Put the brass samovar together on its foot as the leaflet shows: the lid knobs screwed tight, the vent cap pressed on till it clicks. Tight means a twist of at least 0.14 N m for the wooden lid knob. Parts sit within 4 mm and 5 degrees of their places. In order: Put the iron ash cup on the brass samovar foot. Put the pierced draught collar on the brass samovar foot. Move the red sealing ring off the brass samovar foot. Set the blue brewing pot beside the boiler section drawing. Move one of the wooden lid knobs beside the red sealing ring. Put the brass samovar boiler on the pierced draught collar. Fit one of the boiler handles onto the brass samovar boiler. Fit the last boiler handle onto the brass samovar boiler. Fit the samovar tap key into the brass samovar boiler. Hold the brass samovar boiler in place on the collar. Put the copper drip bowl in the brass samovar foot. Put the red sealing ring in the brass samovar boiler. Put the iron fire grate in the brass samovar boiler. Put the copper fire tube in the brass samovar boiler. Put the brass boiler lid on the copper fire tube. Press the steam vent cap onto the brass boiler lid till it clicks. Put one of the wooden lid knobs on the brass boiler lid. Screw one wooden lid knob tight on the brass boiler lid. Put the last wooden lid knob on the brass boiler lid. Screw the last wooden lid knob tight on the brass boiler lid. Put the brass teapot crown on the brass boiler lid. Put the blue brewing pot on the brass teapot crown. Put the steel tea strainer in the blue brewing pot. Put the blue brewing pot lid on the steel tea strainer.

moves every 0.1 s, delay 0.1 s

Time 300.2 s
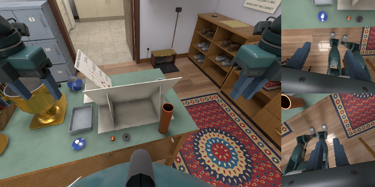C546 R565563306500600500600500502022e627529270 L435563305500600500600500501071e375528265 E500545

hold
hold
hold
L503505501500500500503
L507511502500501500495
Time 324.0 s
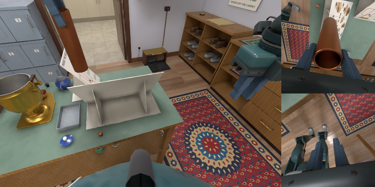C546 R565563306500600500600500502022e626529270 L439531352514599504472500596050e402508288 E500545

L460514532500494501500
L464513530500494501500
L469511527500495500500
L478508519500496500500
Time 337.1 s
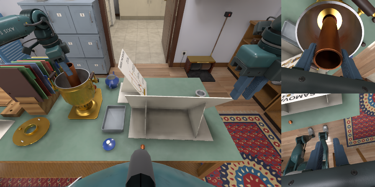C546 R565563306500600500600500502022e626529270 L417587369514599507460500592050e396533292 E500545

hold
hold
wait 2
L500499499
L500500499
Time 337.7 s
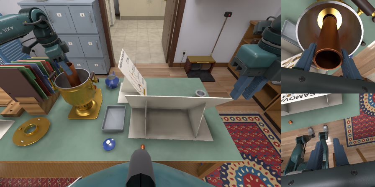C546 R565563306500600500600500502022e626529270 L417586369514599507460500592050e396533292 E500545

L500501499
L500502499
L500503500
L500503500499500501500
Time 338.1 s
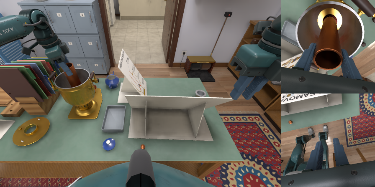C546 R565563306500600500600500502022e626529270 L417587369514599507460499592050e395533292 E500545

L500504500
hold
L499504499
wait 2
L499502499
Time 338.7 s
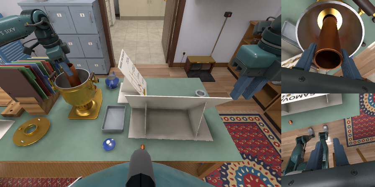C546 R565563306500600500600500502022e626529270 L418587370513599507460499592050e396533293 E500545

L499500499
L499497499
L499495499
hold
hold
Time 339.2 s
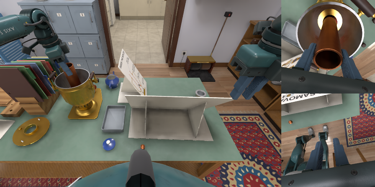C546 R565563306500600500600500502022e626529270 L417587369514599506460500592050e396533292 E500545

hold
hold
L500498502
L500498502501500499500
L500499501
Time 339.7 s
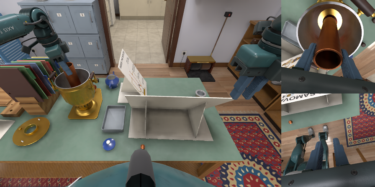C546 R565563306500600500600500502022e626529270 L417586369514599506460500592050e396533293 E500545

hold
L500501500
L500502500
L500504500
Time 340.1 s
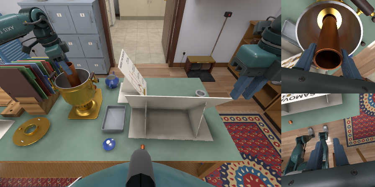C546 R565563306500600500600500502022e626529270 L417586370514599507460500592050e396533293 E500545

L500505500
L500507501
L499508501
hold
L499508500
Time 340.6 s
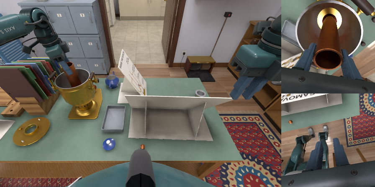C545 R565563306500600500600500502022e626529270 L417586370514599506460500592050e396533293 E500545

hold
hold
L499505500
L499502500
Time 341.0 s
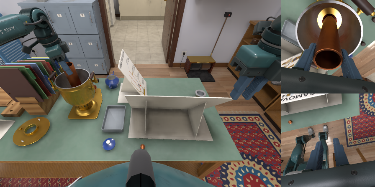C545 R565563306500600500600500502022e626529270 L417586370514599507460500592050e396533293 E500545

L499498500
L499496500
L500495500
hold
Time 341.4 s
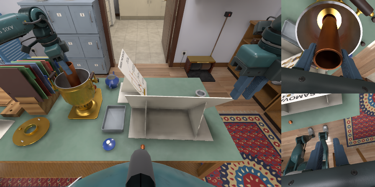C546 R565563306500600500600500502022e626529270 L417586370514599507460500592050e396533293 E500545

hold
hold
L499498499
L498498498
L498498498
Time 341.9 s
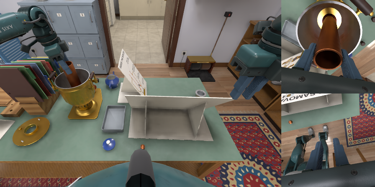C546 R565563306500600500600500502022e626529270 L417585370514599507460500592050e396533292 E500545

L499499499
L500501500
L500503500
L500504499
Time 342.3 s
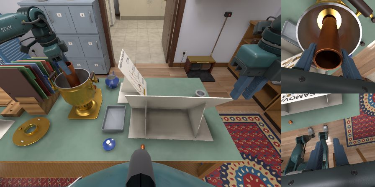C546 R565563306500600500600500502022e626529270 L417586369514599507460500592050e395533292 E500545

L500505499
L500506499
L500508500
hold
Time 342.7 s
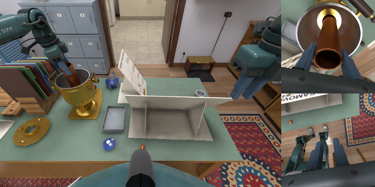C545 R565563306500600500600500502022e626529270 L416586370514599507460499592050e395533292 E500545

hold
L500505500
L500502500
L500499500
L500496499
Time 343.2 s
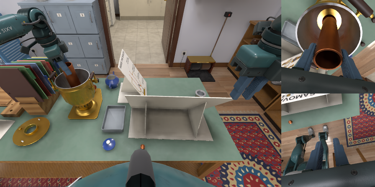C546 R565563306500600500600500502022e626529270 L417586369514599507460500592050e395533292 E500545

L500495499
hold
hold
hold
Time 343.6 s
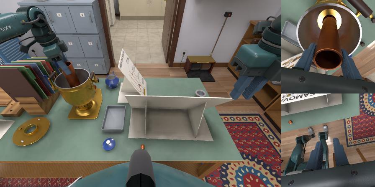C546 R565563306500600500600500502022e626529270 L417585369514599507460500592050e395533292 E500545

L502498501
L503498501
L504499501
L503499501
hold
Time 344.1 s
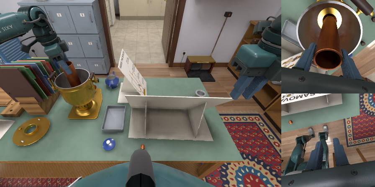C546 R565563306500600500600500502022e626529270 L418585370514599507460500592050e396533293 E500545

hold
L500500499
L501502500
L500504500
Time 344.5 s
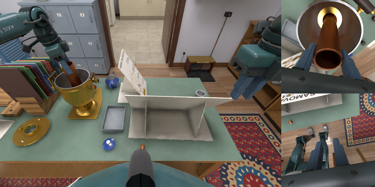C546 R565563306500600500600500502022e626529270 L418586370514599507460500592050e396533293 E500545

L500505500
L500506499
L500508499
hold
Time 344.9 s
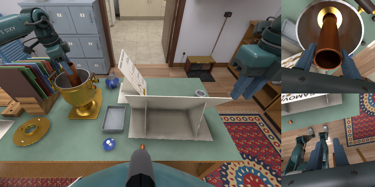C545 R565563306500600500600500502022e626529270 L418586370514599507460499592050e396533293 E500545

L499508500
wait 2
L500505500
L500502500
L500499500
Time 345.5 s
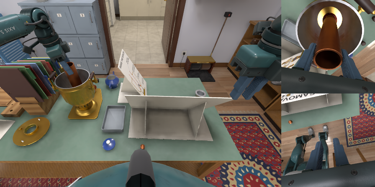C545 R565563306500600500600500502022e626529270 L418586370514599507460499592050e396533293 E500545

L500496499
L500495499
hold
hold
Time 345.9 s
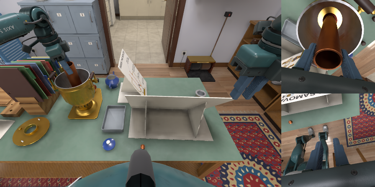C546 R565563306500600500600500502022e626529270 L418585370514599507460500592050e396533293 E500545

hold
L499498500
L498498499
L497498499
L497499499
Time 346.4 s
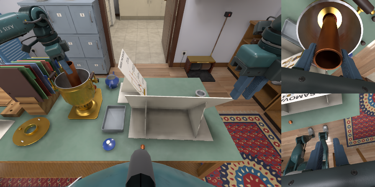C546 R565563306500600500600500502022e626529270 L418585370514599507460500592050e396533293 E500545

hold
hold
hold
L501498499
L501498498
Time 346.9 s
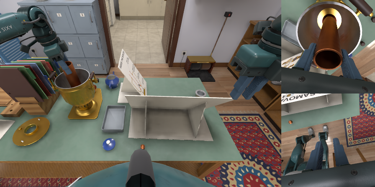C546 R565563306500600500600500502022e626529270 L417585370514599507460500592050e396533292 E500545

hold
hold
hold
L501500500
L501501500
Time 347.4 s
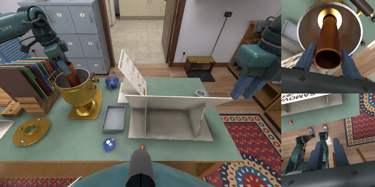C546 R565563306500600500600500502022e626529270 L417585369514599507460500592050e395533292 E500545

L500501499
L500501499
L500502500
L500503500
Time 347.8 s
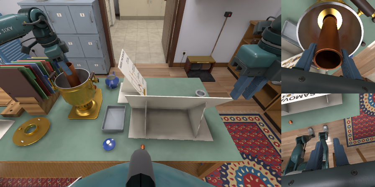C546 R565563306500600500600500502022e626529270 L417586369514599507460500592050e395533292 E500545

L500502500
L500501500
L500500500
L501501500
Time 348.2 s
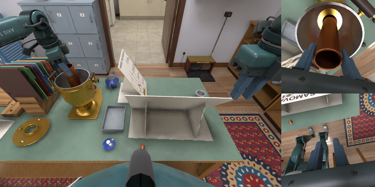C546 R565563306500600500600500502022e626529270 L417588369514599507460500592050e395534292 E500545

hold
hold
L500498499
hold
hold
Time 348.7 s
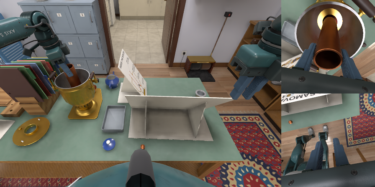C546 R565563306500600500600500502022e626529270 L417589369514599507460500592050e395534292 E500545

L500499500
L500500500
L500501500
L500501500
L500501500
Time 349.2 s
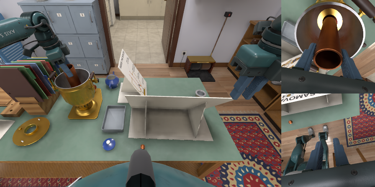C546 R565563306500600500600500502022e626529270 L417589369514599507460500592050e395534292 E500545

L500501499
hold
hold
hold
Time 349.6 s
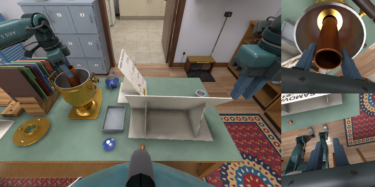C546 R565563306500600500600500502022e626529270 L417590369514599507460500592050e395535292 E500545

L500500500
hold
L501501500
L501501500
L500501499
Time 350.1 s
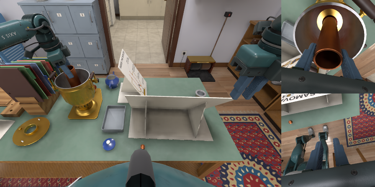C546 R565563306500600500600500502022e626529270 L417591369514599507460500592050e395535292 E500545

L500501500
hold
L500501500
hold
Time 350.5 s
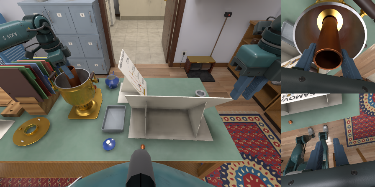C546 R565563306500600500600500502022e626529270 L417591369514599507460500592050e395535292 E500545

hold
L500500500
L500501500500500500514
L500500500500500500512
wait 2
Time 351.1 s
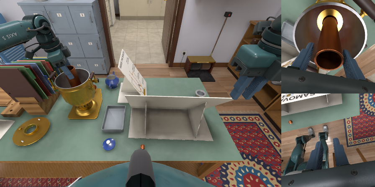C546 R565563306500600500600500502022e626529270 L417591369514599507460500592062e395535292 E500545

L500500500
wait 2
L500494500
L500486499
L499474497
L496467493500500501503e496482494
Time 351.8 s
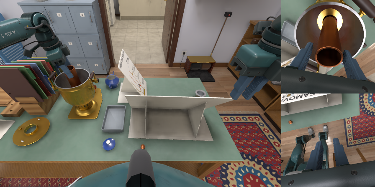C546 R565563306500600500600500502022e626529270 L417588369514599507460500592062e395534292 E500545

L488472479499500502500
L481484463499500502504
L475495454499500502500
L473500452498500502503
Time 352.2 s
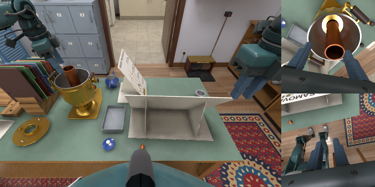C546 R565563306500600500600500502022e626529270 L413577360512599506460499592067e388528285 E500545

L472506454498499503500
L470513458498500503500
L467523464498500502500
L466531473498500502504
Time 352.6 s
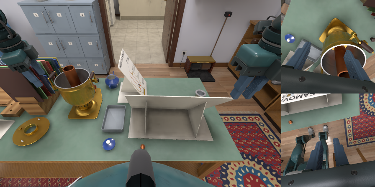C546 R565563306500600500600500502022e626529270 L400581339508600504460499592070e373533264 E500545

L466538483498500502500
L468542491499500502500
L469545496499500502500
L469545497499500502504e500507500
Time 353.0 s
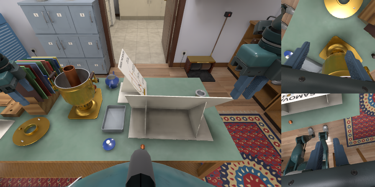C546 R565563306500600500600500502022e626529270 L388595332506600503460500592074e371537258 E500545

L469545498499500502500e501505502
L469544499500500502500
L469545498500500502500
L470544498500500502503
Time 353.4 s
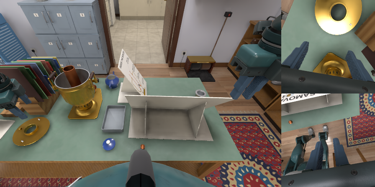C546 R565563306500600500600500502022e626529270 L374614331503600501460500592078e371540259 E500545

L472542498500500502500
L475537499500500502500
L482527499
L489516499500500501500
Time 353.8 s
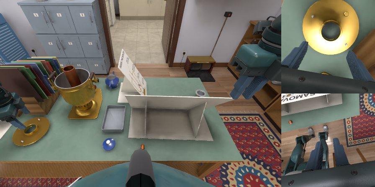C546 R565563306500600500600500502022e626529270 L362632330501600500460500592081e373546263 E500545

L495507500
hold
hold
hold
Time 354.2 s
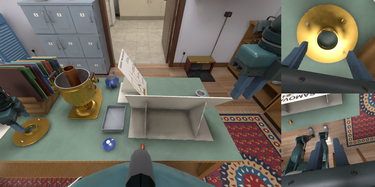C546 R565563306500600500600500502022e626529270 L359637330500600500460500592081e374548265 E500545

L500504499
L499509498
L499516498
L500521498
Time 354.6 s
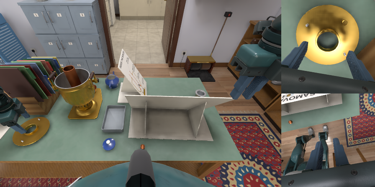C546 R565563306500600500600500502022e626529270 L359639329500600500460500592081e374549265 E500545

L500523499
L500521499
L501515500
L500510500
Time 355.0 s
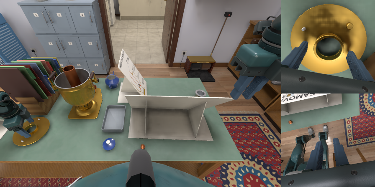C546 R565563306500600500600500502022e626529270 L359649329500600500460500592081e377554268 E500545

L500505500
hold
L500500500
hold
L500500500500500500460
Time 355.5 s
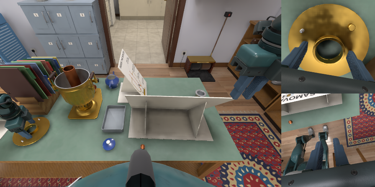C546 R565563306500600500600500502022e626529270 L359650329500600500460500592081e377555269 E500545

L500500500500500500460
L500500500500500500460
L500500500500500500460
L500500500500500500460
